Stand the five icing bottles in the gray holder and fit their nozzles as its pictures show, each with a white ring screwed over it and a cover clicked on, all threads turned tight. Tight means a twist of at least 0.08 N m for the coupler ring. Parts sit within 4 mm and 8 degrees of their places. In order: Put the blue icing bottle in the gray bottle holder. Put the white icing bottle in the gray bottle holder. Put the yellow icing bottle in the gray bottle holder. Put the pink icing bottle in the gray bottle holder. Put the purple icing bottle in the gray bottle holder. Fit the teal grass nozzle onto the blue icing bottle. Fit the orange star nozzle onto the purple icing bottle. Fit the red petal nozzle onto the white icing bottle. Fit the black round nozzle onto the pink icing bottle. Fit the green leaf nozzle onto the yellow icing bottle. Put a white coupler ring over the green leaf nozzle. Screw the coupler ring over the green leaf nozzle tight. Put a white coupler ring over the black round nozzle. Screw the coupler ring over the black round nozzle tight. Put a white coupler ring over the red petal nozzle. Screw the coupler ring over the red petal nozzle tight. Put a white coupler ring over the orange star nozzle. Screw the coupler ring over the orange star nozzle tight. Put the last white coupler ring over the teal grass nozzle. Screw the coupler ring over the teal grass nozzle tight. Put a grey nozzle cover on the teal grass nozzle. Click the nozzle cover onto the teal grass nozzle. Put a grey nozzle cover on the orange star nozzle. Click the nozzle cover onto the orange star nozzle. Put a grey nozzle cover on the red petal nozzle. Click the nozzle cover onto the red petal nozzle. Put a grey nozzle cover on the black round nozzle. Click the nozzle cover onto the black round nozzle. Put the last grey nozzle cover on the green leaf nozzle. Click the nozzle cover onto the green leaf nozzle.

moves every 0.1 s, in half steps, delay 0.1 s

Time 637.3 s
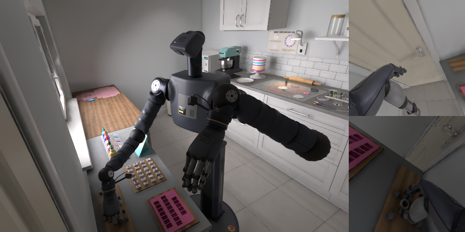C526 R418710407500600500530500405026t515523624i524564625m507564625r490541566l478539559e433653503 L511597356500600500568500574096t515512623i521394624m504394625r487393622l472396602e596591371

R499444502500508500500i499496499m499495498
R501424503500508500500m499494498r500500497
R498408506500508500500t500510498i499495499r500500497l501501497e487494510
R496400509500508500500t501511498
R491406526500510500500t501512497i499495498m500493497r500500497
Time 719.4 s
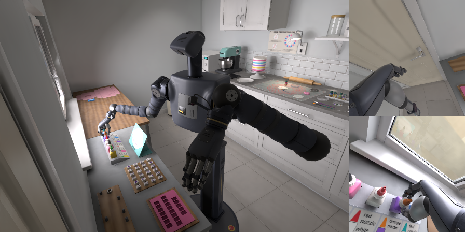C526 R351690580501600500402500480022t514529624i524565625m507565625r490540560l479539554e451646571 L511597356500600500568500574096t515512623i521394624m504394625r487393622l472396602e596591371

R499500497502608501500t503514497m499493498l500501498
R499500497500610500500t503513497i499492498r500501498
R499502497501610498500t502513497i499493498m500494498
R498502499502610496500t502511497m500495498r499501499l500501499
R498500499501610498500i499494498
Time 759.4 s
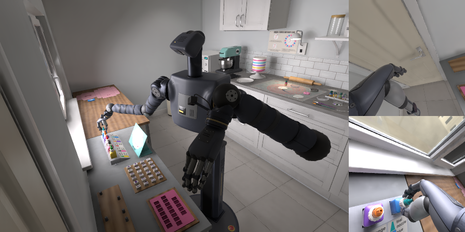C526 R342690597500600500406500534022t514529624i524565625m507566625r490540560l479540555e442641572 L511597356500600500568500574096t515512623i521394624m504394625r487393622l472396602e596591371

R500502500500604500500t502511497i499495498m500495498r500501497l500501498
R500502500501608498500t502509498m500496499l500501498
R499500502501604498500t502508498i499496499
R499500502501592498500t502511497i499495498m500495498r499501499l500501499
R500500500501566498500t502514496i499493498m500494497l500501499
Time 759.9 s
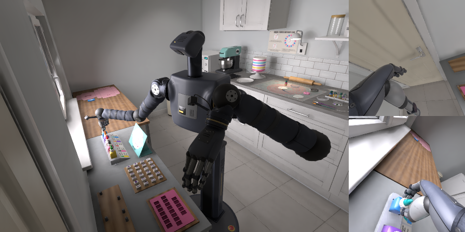C526 R341690597499600500474500597023t515528624i524565625m506566625r491540557l479540552e430644556 L511597355500600500568500574096t515512623i521394624m504394625r487393622l472396602e596591372

R502500501501532498500r499502499
Rt503517495i499492498m500492497
Rt503519494i498490497m500491497
Rt503520494
Rt503519494r500501500
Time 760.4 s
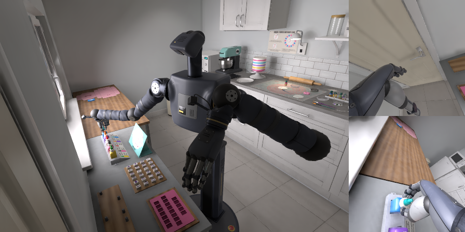C526 R342690597500600500496500600022t515528624i524565625m506566625r490542556l478541551e422639552 L511597356500600500568500574096t515512623i521394624m504394625r487393622l472396602e596591372

Rt501511497i499494498m500495498
Rt500501500i500499500m500499500r500499500
R500500500500496500500t500499500i500501500m500501500r500499500
R500500500500490500500t500498500i500503500m500503500
R500500500500472500500t500497500i500504500m500504500
R500500500500442500500t500497500i500504500m500504500
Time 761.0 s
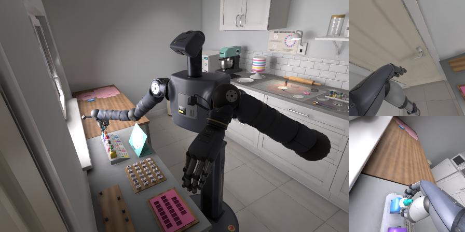C526 R341690597500600500489500599027t514526624i524567625m506568625r490542556l478541551e423640552 L511597356500600500568500574096t515512623i521394624m504394625r487393622l472396602e596591371

R502500501500418500500r500500501l500500501
R502500501500402500500t501498500i500502500r500500503l500500503
R502500501500396500500r500499504l500499503e565500566
R501498503497396501500i500501500r500499507l501498505
R499498502497400501500t500499500l501499503
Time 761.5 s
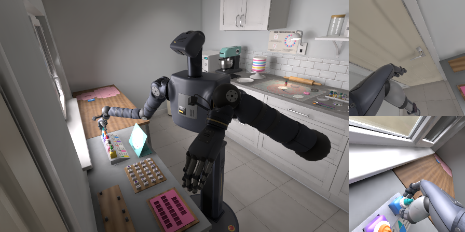C526 R342691597501600501418501558033t515523624i524571625m506571625r490541560l478541554e439645564 L511597356500600500568500574096t515512623i521394624m504394625r487393622l472396602e596591371

R497498501499408502500m500501500r500499504l500500503
R499498502499414502500r500500502l500500502
R499498502497418501500r500500502
R498500499498418499500
R498500499500438500500l501500501
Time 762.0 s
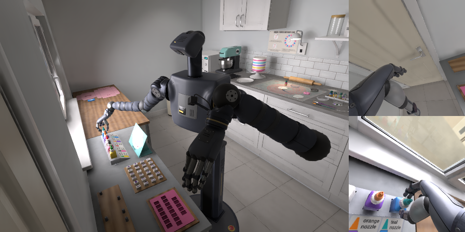C526 R342691598501600500403501477035t515522624i524571625m506572625r490540565l478540558e438634576 L511597356500600500568500574096t515512623i521394624m504394625r487393622l472396602e596591371

R500498500499472502500
hold
Rl500499501
hold
hold
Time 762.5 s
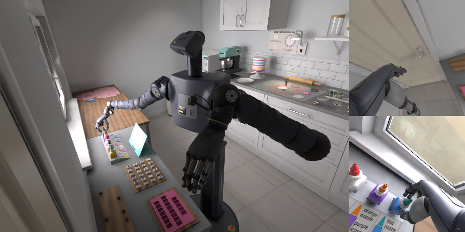C526 R342690597500600500409500458035t515522624i524571625m506572625r490540566l479539559e430628575 L511597356500600500568500574096t515512623i521394624m504394625r487393622l472396602e596591371

Rt500504500i500496500m500495500
R500500500500502500500
R500500500500504500500t500504500i500496500
R500500500500506500500t500504500i500496500m500496500
R500500500500510500500
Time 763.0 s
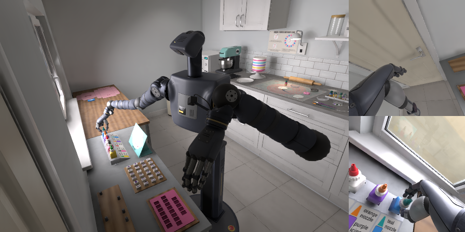C526 R342690598500600500409500460027t515526624i524567625m506567625r490540566l479539560e431629575 L511597356500600500568500574096t515512623i521394624m504394625r487393622l472396602e596591371

R500500500500520500500t500505499m500498499
R500500500502544501500t502518495i499492498m500493497r500500497l501501498
R502500501502568501500t503529489i498487495m499488494e552544501
R503500499500578500500t503526491i498488496r500500497l501500497
R500500500500580500500i498486496m500487496r500500497l500500497
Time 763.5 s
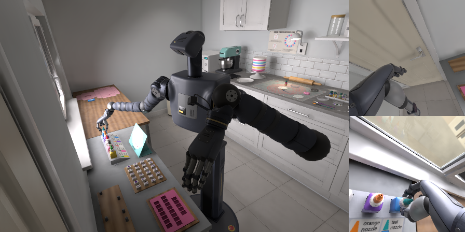C526 R342691598500600500400500499021t515529624i524566625m506565624r490540564l479540558e440635576 L511597356500600500568500574096t515512623i521394624m504394625r487393622l472396602e596591371

R498500499500584500500t503523492m500488496r500500497
R499500497500594500500t502522492i498487496r500500497l500500498
R498500499500602500500t502520494i498490497m500490497r500500497l501501498
R498500499500606500500t502517495i498492497m500492497l501501498
R500500500500606500500t502515496i498493498m500493498r500501497l500501498
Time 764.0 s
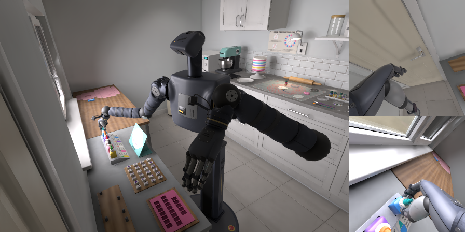C526 R342691597500600500435500576021t515528624i524565625m506565625r490540560l479540554e439643566 L511597356500600500568500574096t515512623i521394624m504394625r487393622l472396602e596591371

R500500500501596498500t502513497i498494498m500494498l500500498
R500500500501578498500t502512497m500495498l500501498
R500500500501544498500t502512497r500501499
Ri499494499l500501499
Rt502513496i499493498r499501499
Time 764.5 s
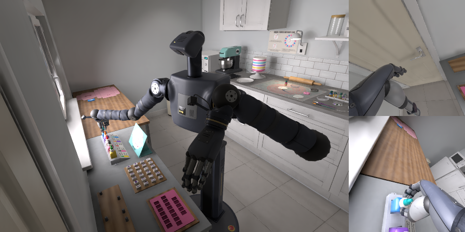C526 R341691597500600500496500600023t515528624i523566625m506565625r490541557l479541551e422639553 L511597355500600500568500574096t515512623i521394624m504394625r487393622l472396602e596591371

Rt501515496i499492498m500494498r499501499
hold
Rt501510498i499494499m500496499
Rt500503500i500499500m500499500
R502500501500498500500t500499500i500501500m500501500
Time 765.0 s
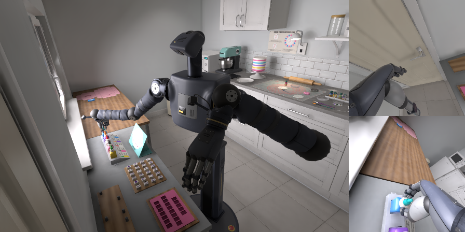C526 R341691597500600500496500600023t515528624i524566625m506565625r490542556l478542551e422638553 L511597356500600500568500574096t515512623i521394624m504394625r487393622l472396602e596591371

R502500501500492500500t500498500i500503500m500502500
R500500500500480500500t500497500i500504500m500504500
R500500500500452500500t500496500i500504500m500504500
R500500500500424500500
R501500503500404500500m500502500r500499504l500499503
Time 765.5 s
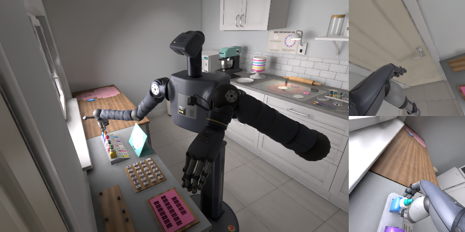C526 R341691597501600500469500595032t515523624i524571626m506570625r490542556l478542551e427641556 L511597355500600500568500574096t515512623i521394624m504394625r487393622l472396602e596591371

R501500503498396499500m500502500
R502500501497396501500r501497504l501498506
R500500500499400502500r500499505
R499498502499408502500l500500503
R499498502497416501500r500501503l500500502
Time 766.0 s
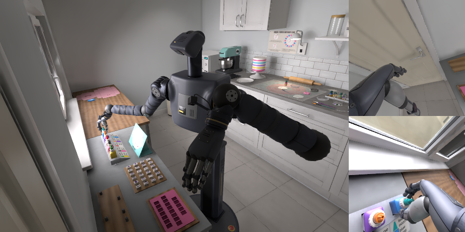C526 R342691597501600501404501529034t515522624i524571626m506572625r490540562l479539557e442641571 L511597356500600500568500574096t515512623i521394624m504394625r487393622l472396602e596591371

R500500500497418501500r500500502l500500502e474454526
R499500502500420500500r500500502
R499498502500428500500r500500502
R498498499499458502500
R499498497499486502500
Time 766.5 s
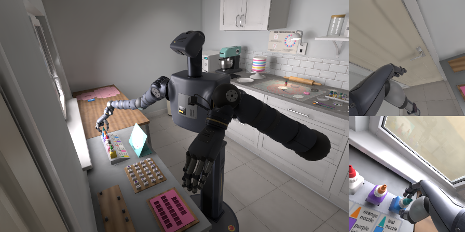C526 R341690598500600500408500460035t515522624i524571626m506572625r490540566l478540559e433629576 L511597356500600500568500574096t515512623i521394624m504394625r487393622l472396602e596591371

R503500499
hold
Rt500505500i500494500m500495500
hold
R499500502500502500500t500505500i500494500m500495500
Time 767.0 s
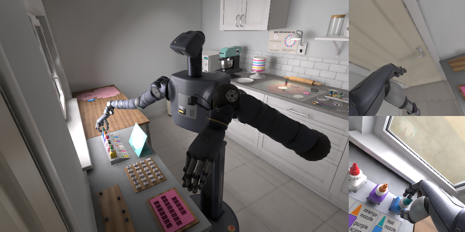C526 R342691597500600500409500458030t515524624i524569626m506570625r490540566l478540559e431628575 L511597356500600500568500574096t515512623i521394624m504394625r487393622l472396602e596591371

R500500500500504500500t500505500i500496500m500495500
R502500501500506500500t500508498i499495499m500497499r500500499
R502500501500510500500t502521493i498489496m500492496r500500497l501500498
R500502500500522500500t504532487i497484494m499487493
R501500498500550500500t504528490i498485495m499488495r500500497l501500497e542550490
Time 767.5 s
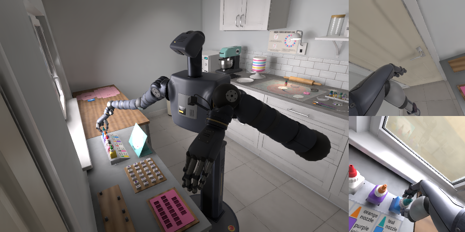C526 R342691598500600500407500462023t515527624i524565626m506566625r490540565l478540559e433629576 L511597356500600500568500574096t515512623i521394624m504394625r487393622l472396602e596591371

R503500499500574500500t504529489i498483495m500487495r500500497e545564476
R500500500500584500500m500487495l500500498
R500500500500586500500t504527490i497484495r500500497l500500498e518540469
R500500500500592500500t504524492i497486496m499488496l500500498
R499500502501600498500t504522493i497488496m500490497r500501497l500501498
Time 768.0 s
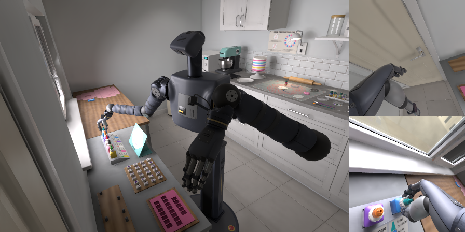C526 R342691597500600499406500535021t514529624i525565626m506565624r490540560l479540555e442642570 L511597356500600500568500574096t515512623i521394624m504394625r487393622l472396602e596591371

R500500500503604499500t504520494i497489496m500491497r500501497l500501498
R500500500503602499500t504518495i498490497m500492497l500501498
R500500500501584498500t506517495i498491497m500492497r500501498l500501498
R501500503501546498500
Rt508516496r499501499
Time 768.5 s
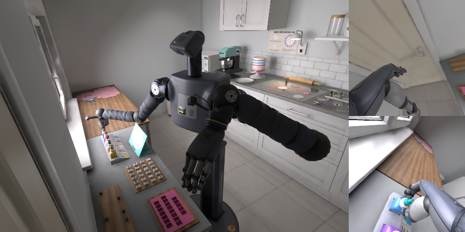C526 R341691597500600500465500594021t511528624i524564625m506566625r490541557l478541552e430645555 L510597355500600500568500574096t515512623i521394624m504394625r487393622l472396602e596591372

Rt509516496i498492498r499501499
Rt509517495r499502499
R502498501500512500500
R502500501500544500500t510517495m499493497
R502500501500556500500
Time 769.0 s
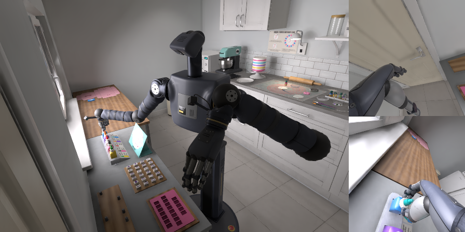C526 R342691597500600500475500597021t511528624i525563625m506565625r490543556l478542551e428644554 L511597356500600500568500574096t515512623i521394624m504394625r487393622l472396602e596591372

R502498501501534498500
Rt512517495m500491496
hold
R506498502500502500500t514518494i497492497m499490496
hold
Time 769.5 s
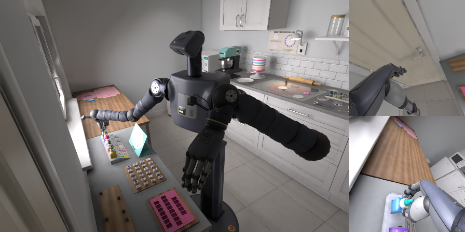C526 R341691597500600500495500600021t511528624i525563625m507567625r490543556l478542551e421639550 L511597356500600500568500574096t515512623i521394624m504394625r487393622l472396602e596591372

Rt509512497i498495498m499494498
R504500502500502500500t495501500i501500501m501499500
Rt494498500i501502501m501501500
R502498501t495497500i501504501m501502500
R502498501498498499500t497496500i500505500m500503500
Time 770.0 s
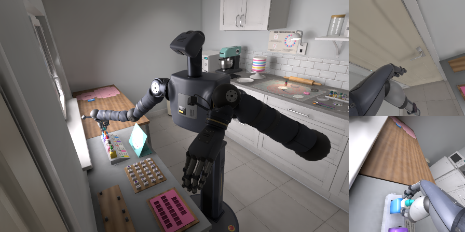C526 R342690597500600501497499600024t513527624i525563626m506568626r490543556l478542551e421639550 L511597356500600500568500574096t515512623i521394624m504394625r487393622l472396602e596591371

R500500500498492499500t499494500i500509500m500506500r500499501l500499501
R500500500500472500500t502494500i500509500m500506500l500499504
R500500500500434500500t503496500i499507500m500503500r500498506l500499503
R502496501500418500500t503498500r500499504l501499506
R502482501499442502500r500498507l501499504
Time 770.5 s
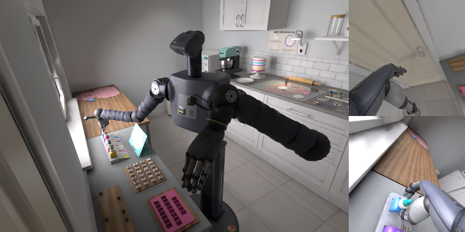C526 R342691597501600500463500593039t513520624i524574626m507574625r490541559l478540554e428643553 L511597355500600500568500574096t515512623i521394624m504394625r487393622l472396602e596591371

R500466500499466502500l500500503
R498452499500470500500t501500500r500499504l500500502e519496532
R500442496500466500500l501500501
R507442490500464500500
R514452478500464500500r500500501l501499501
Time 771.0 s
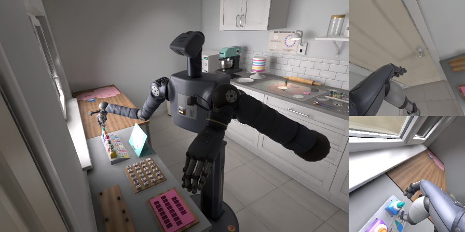C526 R342679597500600501432500573040t515520624i524574626m507574625r490540565l478540559e436645562 L511597355500600500568500574096t515512623i521394624m504394625r487393622l472396602e596592371

R525468457498466499500
R533482438498466499500
R538492427500464500500
R541498422500464500500
R542502423498464499500
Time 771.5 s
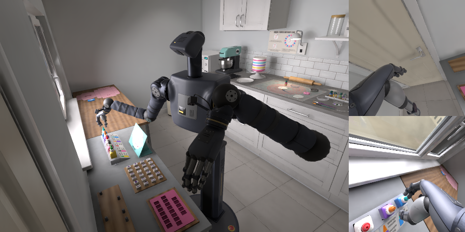C526 R349672584500600501413499549040t515520624i524574626m507574625r490540566l479539560e447649565 L511597356500600500568500574096t515512623i521394624m504394625r487393622l472396602e596591371

R541504426498464499500
R535510435498466499500
R527514448498468499500
R516518468498474499500
R508518486498484499500
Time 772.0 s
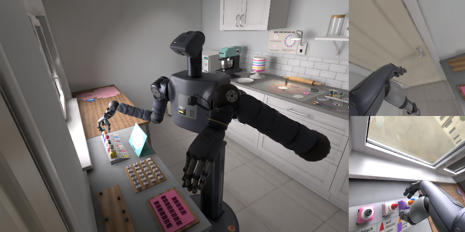C526 R360674564500600501401500515040t515520624i524574626m507574625r490540566l479539560e458653564 L511597355500600500568500574096t515512623i521394624m504394625r487393622l472396602e596591371

R502508494
R501502498500498500500
hold
hold
R499514502t500501500i500499500m500499500
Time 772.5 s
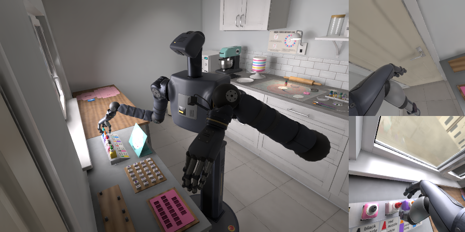C526 R360676563500600500400500509040t515520624i524574626m507574625r490540566l479539560e460654565 L511597356500600500568500574096t515512623i521394624m504394625r487393622l472396602e596591371

R499532502t501507499i500496499m500496499r500501499l500500499
R500550500t500503500i500498500m500498500r500501500
R498558499t501509499i499495499m500495499r500501498l500501498
R498550499t500498501i500500501m500501501r500500501l500500501
R500536500i500501500m500501500
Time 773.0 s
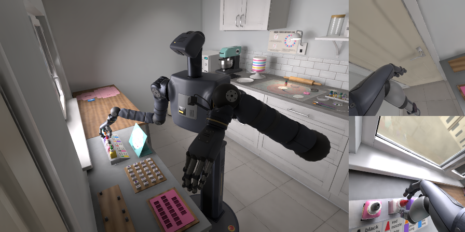C526 R360687563500600500400500509029t515526624i523570625m507570625r490541565l478539558e462655563 L511597356500600500568500574096t515512623i521394624m504394625r487393622l472396602e596591371

R500518500
R502506501m500501500
hold
Rt500499500
Ri500499500
R500500500500502500500
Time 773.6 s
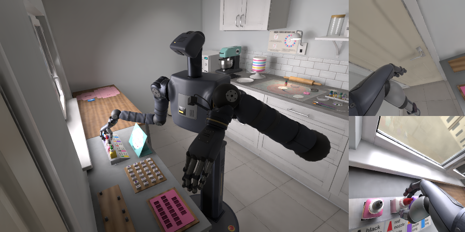C526 R360691563500600500400500509035t515522625i524572625m507572625r490540566l478539560e463656561 L511597356500600500568500574096t515512623i521394624m504394625r487393622l472396602e596591371

hold
R498498499500506500500
R498498499500512500500
R500500500500510500500
hold
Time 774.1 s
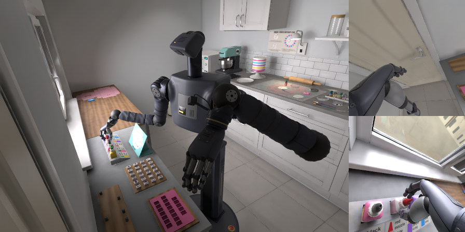C526 R360691563500600500401500516035t515521624i524571625m507572625r490540566l478539560e462657560 L511597356500600500568500574096t515512623i521394624m504394625r487393622l472396602e596591371

hold
R500500500500502500500t500505500i500497500m500496500
Ri500496500m500495500
R501500498500502500500t500505500i500496500m500495500
R500500500500504500500t500505500i500496500m500495500
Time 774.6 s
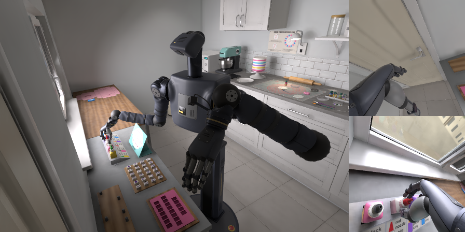C526 R360691563500600500402500517028t515525625i524568625m507568625r490540566l478539560e462657559 L511597356500600500568500574096t515512623i521394624m504394625r487393622l472396602e596591371

Rt500505500i500496500m500495500
R500500500500502500500t500501500i500499500m500499500
R500500500500506500500t501514496i499495498m499494497r500500498l501500498
R500500500500512500500t503526491i498489497m499489495r500500497
R500500500500530500500t503529489i498487496m499487494l501501497
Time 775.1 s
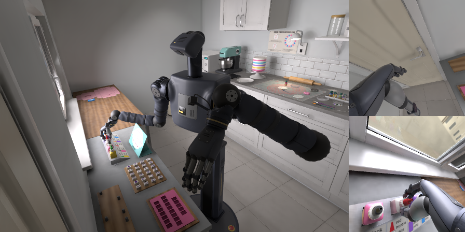C526 R360691563500600500403500522023t515528625i524566625m506566625r490540566l479539559e462658558 L511597356500600500568500574096t515512623i521394624m504394625r487393622l472396602e596591371

R500498500500546500500i498486496m500486494r500500497l501501497
R500498500500534500500t505527490r500500497
Rt508526491i498487496r500500497l500500498
Rt509525492i498489497m499486495r500500497l500500498
Rt510523492i498490497m499488495l500500498
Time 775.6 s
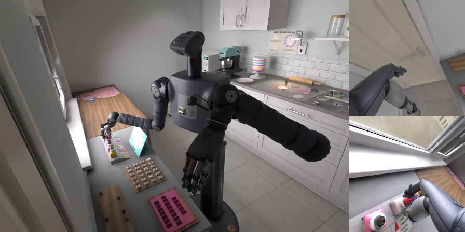C526 R360691563500600500410500545021t510529624i524565625m507566625r490540561l479540555e460661551 L511597355500600500568500574096t515512623i521394624m504394625r487393622l472396602e596591371

Rt510521493i498491497r500501497l500501498
R500500500t509519494i498492497m499489496l500501498
R500500500500520500500t509518495i498492498m499490497r500501497l500501498e492502488
R500500500500550500500t508518495r500501498l500501498
R500500500500554500500t508519494m500490496
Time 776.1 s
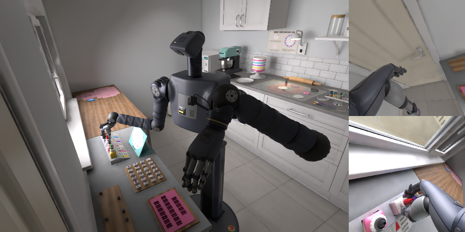C526 R360691563500600500416500554022t512528624i524565625m506565625r490541557l478541552e460661550 L511597356500600500568500574096t515512623i521394624m504394625r487393622l472396602e596591371

R500500500501528498500
R500500500501508498500t510518495i499494498r499501499
R501498503t511517495
Rt512517495
Rt506509498i499497499m499495498
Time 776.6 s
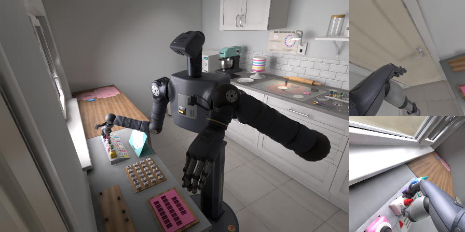C526 R360691563500600500427500569021t512528624i525564625m507566625r490542556l478542551e456662543 L511597356500600500568500574096t515512623i521394624m504394625r487393622l472396602e596591371

R500500500500504500500t499500500i499500500m499500500r501500500
R501498503t499499500i499502500m500502500
R502498501500500500500t500498500i499503500m500503500
R502498501500496500500t501497500i500504500m501504500
R500498500500490500500t502493500i500506500m500505500r500499502l500499501
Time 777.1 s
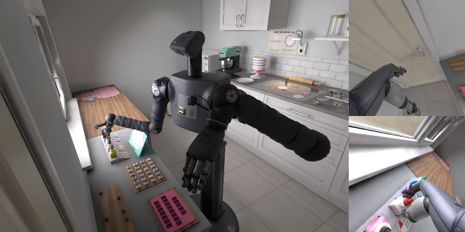C526 R360690563500600500427500569027t510526624i524567625m506568626r491542556l478542551e456662543 L511597356500600500568500574096t515512623i521394624m504394625r487393622l472396602e596591371

R498498499500466500500t503495500i500506500r500497503l501497503
R500500500500426500500t503497500i500504500r499498506l501498505
R501490503500420500500
R501472503499450502500t502500500r500500503
R500452500499470502500r500500502l500500502
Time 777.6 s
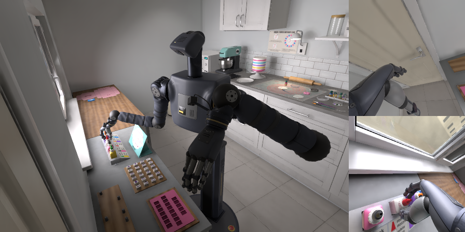C526 R360690563501600501405500532037t514521624i524573625m506573626r490540561l479539555e461659555 L511597355500600500568500574096t515512623i521394624m504394625r487393622l472396602e596591371

R499434497500470500500r500500502
R501432483500466500500r500500502l500500502
R507448459498466499500r500500502
R514470434498466499500r500500502l500500502
R518488410500468500500
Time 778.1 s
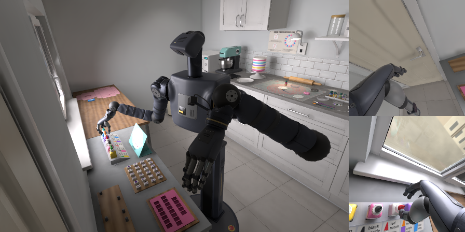C526 R361674557500600500400500498037t515521624i524573625m506573626r490540565l478539558e459653565 L511597356500600500568500574096t515512623i521394624m504394625r487393622l472396602e596591371

R519498397500468500500
R518504392498466499500
R518506392498466499500l501500500
R520506393498466499500
R520510395500466500500
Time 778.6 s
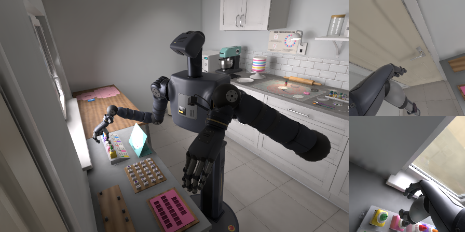C526 R366674528500600500406500466037t515521624i524573625m506573626r490540566l479539559e458655563 L511597355500600500568500574096t515512623i521394624m504394625r487393622l472396602e596591371

R520516395500466500500
R520522395498466499500
R517526396498466499500
R518530399498468499500
R518532399498468499500
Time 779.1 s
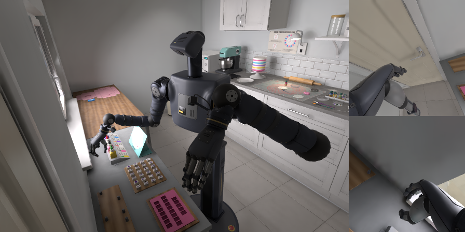C526 R372679498500600501422501437037t515521624i524573625m506573626r490540566l479539559e453656557 L511597356500600500568500574096t515512623i521394624m504394625r487393622l472396602e596591371

R518532399499466502500
R518530399499466502500
R521530398498466499500
R519532397498466499500
R518534403500466500500
